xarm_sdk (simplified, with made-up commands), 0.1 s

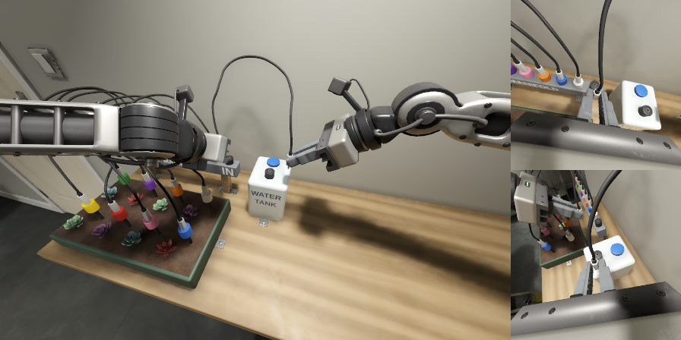R 433 -84 214, 32 69 -65, 91 -42 0, 12. L 481 90 199, 74 -20 -64, -26 -96 0, 12. Base. Head 0 40. Camera 125 0 441, 77 0 -64, 0 -100 0
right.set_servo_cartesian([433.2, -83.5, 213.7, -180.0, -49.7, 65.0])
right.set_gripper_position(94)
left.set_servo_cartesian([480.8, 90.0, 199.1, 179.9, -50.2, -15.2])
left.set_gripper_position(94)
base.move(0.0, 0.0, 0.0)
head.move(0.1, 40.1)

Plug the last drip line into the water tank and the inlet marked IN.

right.set_servo_cartesian([434.2, -82.5, 213.2, -180.0, -49.6, 65.0])
right.set_gripper_position(0)
left.set_servo_cartesian([481.7, 90.1, 198.9, 179.9, -50.2, -15.2])
left.set_gripper_position(1)
head.move(0.2, 40.1)
